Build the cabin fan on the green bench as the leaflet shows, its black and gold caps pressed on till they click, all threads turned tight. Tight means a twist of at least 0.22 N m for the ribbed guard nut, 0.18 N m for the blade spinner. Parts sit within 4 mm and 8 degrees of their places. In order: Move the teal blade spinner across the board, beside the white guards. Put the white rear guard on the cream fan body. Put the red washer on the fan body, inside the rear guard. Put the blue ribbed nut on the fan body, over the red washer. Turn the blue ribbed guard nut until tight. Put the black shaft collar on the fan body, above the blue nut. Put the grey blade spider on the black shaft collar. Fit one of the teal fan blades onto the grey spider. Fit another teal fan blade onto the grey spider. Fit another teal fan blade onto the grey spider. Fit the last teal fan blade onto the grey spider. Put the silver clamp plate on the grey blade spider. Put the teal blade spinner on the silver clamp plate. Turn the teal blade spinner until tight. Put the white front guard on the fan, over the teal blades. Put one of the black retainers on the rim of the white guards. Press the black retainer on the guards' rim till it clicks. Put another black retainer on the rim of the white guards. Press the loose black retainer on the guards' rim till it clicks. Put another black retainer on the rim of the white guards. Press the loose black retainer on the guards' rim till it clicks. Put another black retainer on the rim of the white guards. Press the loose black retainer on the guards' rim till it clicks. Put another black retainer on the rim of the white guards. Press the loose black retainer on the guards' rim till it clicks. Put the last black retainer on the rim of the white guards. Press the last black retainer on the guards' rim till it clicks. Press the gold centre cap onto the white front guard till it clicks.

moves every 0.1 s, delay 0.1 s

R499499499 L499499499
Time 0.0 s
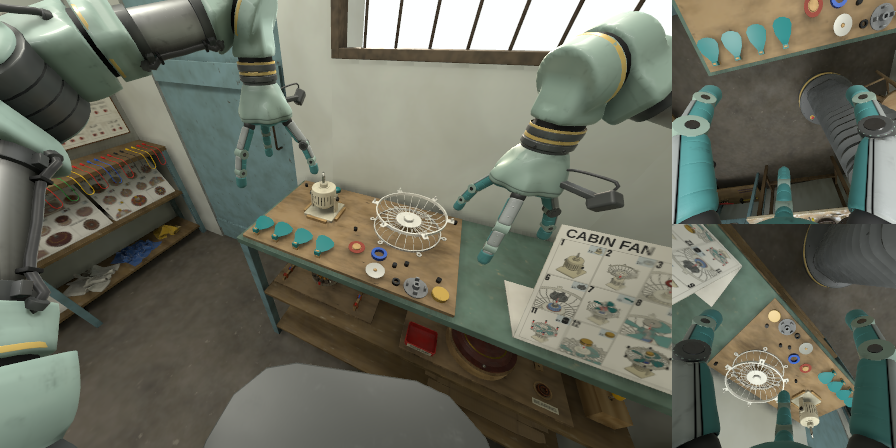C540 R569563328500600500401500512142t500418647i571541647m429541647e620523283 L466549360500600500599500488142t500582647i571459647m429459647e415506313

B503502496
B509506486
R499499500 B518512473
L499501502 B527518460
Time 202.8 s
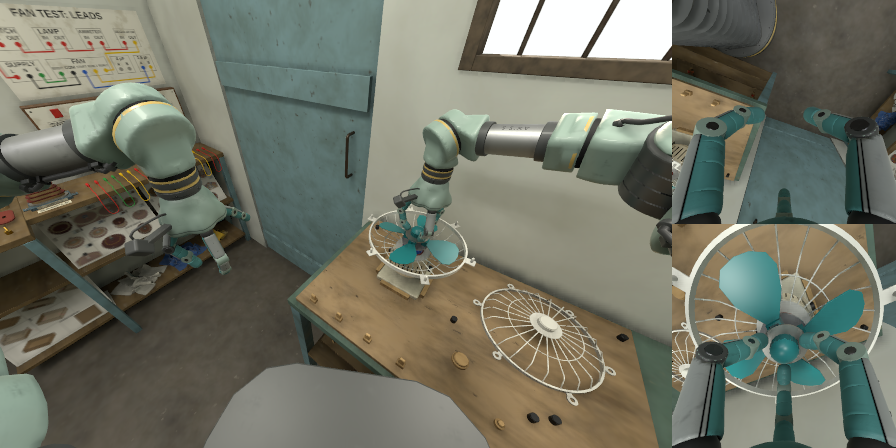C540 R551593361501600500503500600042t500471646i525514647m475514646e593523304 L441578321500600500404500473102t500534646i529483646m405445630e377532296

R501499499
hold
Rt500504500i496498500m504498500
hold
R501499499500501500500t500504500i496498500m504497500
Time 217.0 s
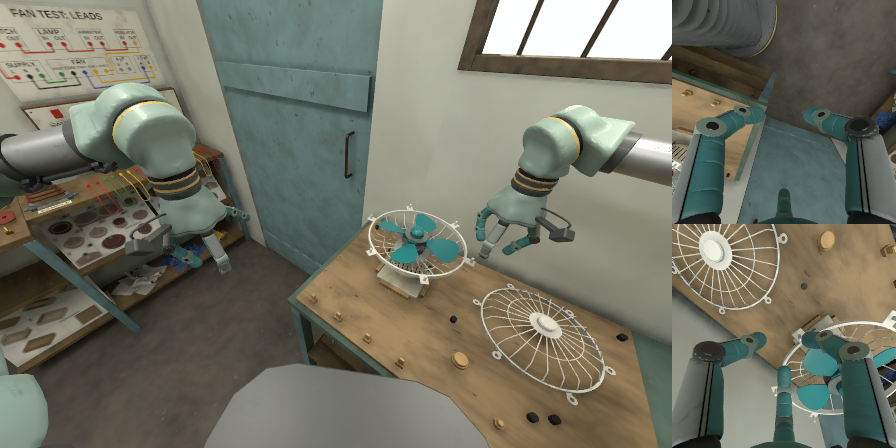C540 R590589337500600501405500532047t500469646i527516646m473516646e629532275 L441578322500600500404500473102t500534646i529483646m405445630e377532296

R555529464
R554531464500498500500
R552534466
R548539468
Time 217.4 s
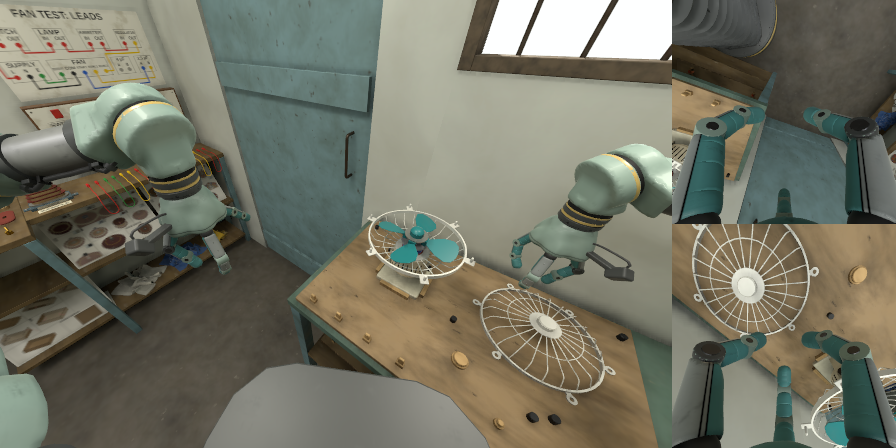C540 R606598327500600500405500531047t500469646i527516646m473516646e636537263 L441578322500600500404500473102t500534646i529483646m405445630e377532296

R544543471500499500500
R533545478
R522542484
R510529492500499499500
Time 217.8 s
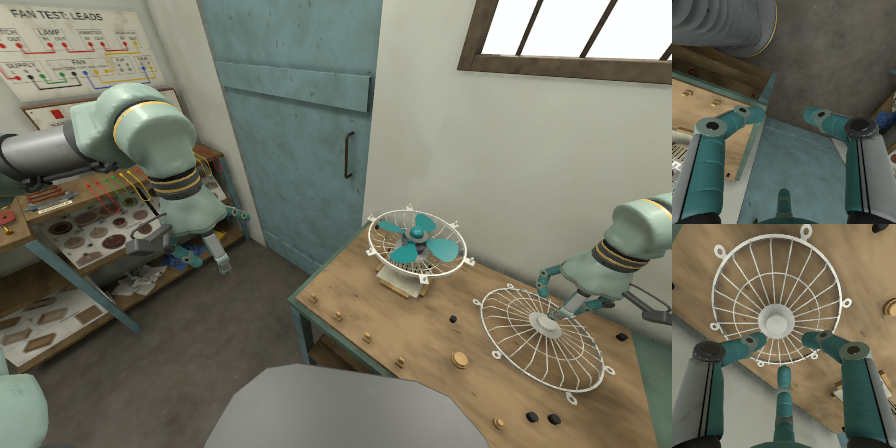C540 R623615317499600500404499529047t500469646i527516646m473516646e642547249 L441578322500600500404500473102t500534646i529483646m405445630e377532297

hold
hold
hold
hold
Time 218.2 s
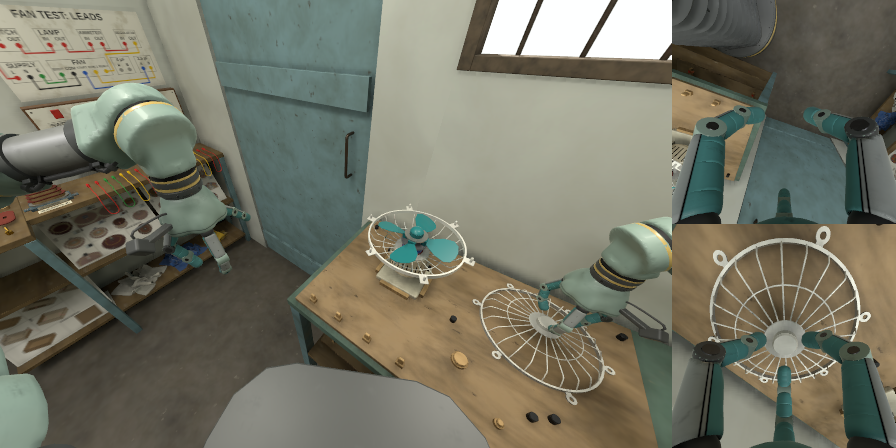C540 R625620316500600500404500528047t500469646i527516646m473516646e642548249 L441578322500600500404500473102t500534646i529483646m405445630e377532296

hold
hold
R498498499
hold
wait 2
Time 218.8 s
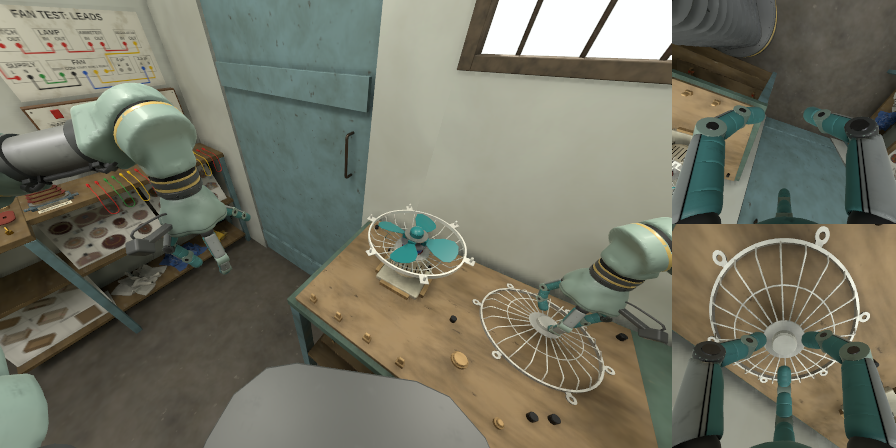C540 R624620316500600500404500528047t500469646i527516646m473516646e642548249 L441578322500600500404500473102t500534646i529483646m405445630e377532296

R499500502t500502500i498499500m501499500
R498503503t500506499i492496498m507496498e498498508
R498507503t500502500i498499500m501499500e498499508
R499510501500501500500t500507498i491495497m509495497e498500508
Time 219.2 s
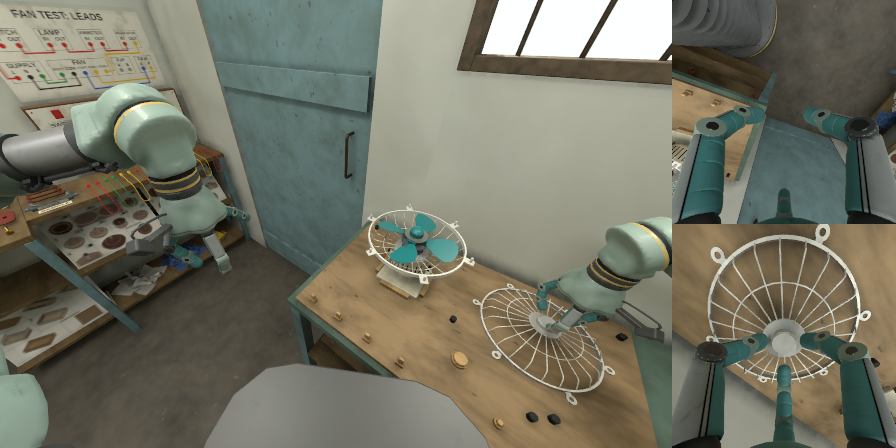C540 R624621317500600500404500528039t500472646i524514646m476514645e642548250 L441578322500600500404500473102t500534646i529483646m405445630e377533296

R500515500t500498501i502501501m498501501
R500517499t500498501
R499513499
R499506499
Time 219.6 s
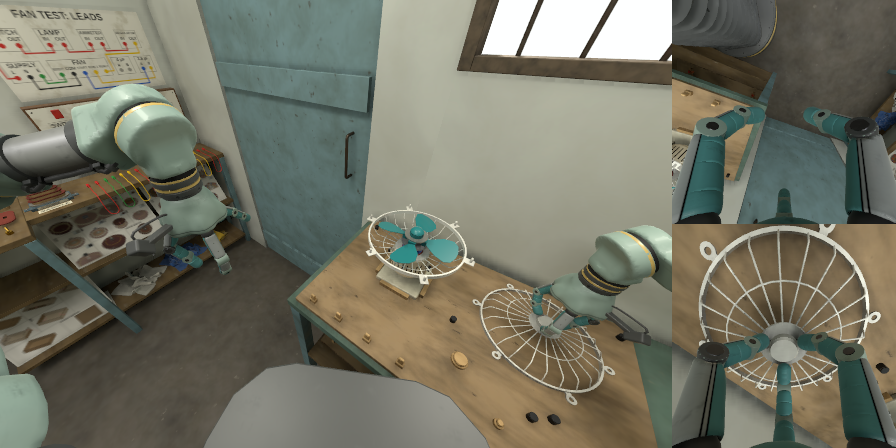C540 R624627317500600500404500529040t500471646i524514646m476514646e642549251 L441578322500600500404500473102t500534646i529483646m405445630e377532296

hold
Ri502501501
hold
Ri502502501m499500501
Rt500505500i497499501m503498501
R500502499500499501500
